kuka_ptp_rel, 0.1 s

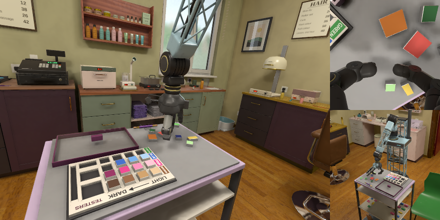R joints -27 49 -23 102 26 32 41, 732 94 54, 4 -6 -100, 63 -78 7, 27, tips 0 -27 158, 30 124 157, 0 24 160, -30 125 157. Torso joints 547. Base. Camera 301 490 329, 73 -62 -28, -62 -78 8

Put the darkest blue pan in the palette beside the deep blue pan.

PTP_REL {A1 2.82, A2 -0.40, A3 1.76, A4 0.37, A5 -1.03, A6 -1.27, A7 -4.95}
GRIP(27.6)
